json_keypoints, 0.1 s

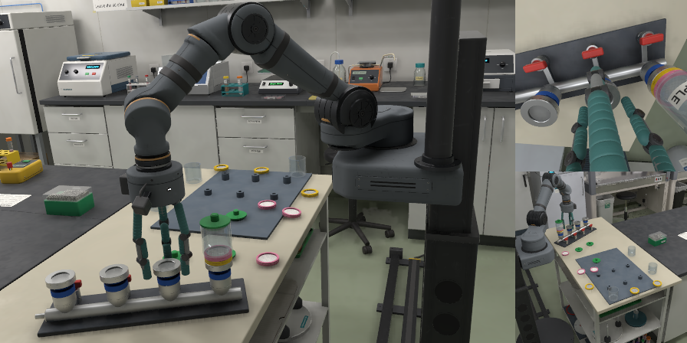R 426 442 103, 0 1 -100, -57 -82 0, 67. Base. Camera -37 1193 564, 32 -90 -31, -95 -32 -6
{"arm": {"points": [426.6, 441.0, 223.4, 451.1, 477.2, 103.6, 401.8, 406.0, 103.3]}, "base": [0.0, 0.0, 0.000]}

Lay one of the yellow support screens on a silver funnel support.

{"arm": {"points": [426.0, 440.0, 240.4, 450.6, 476.3, 120.6, 401.3, 405.1, 120.2]}}
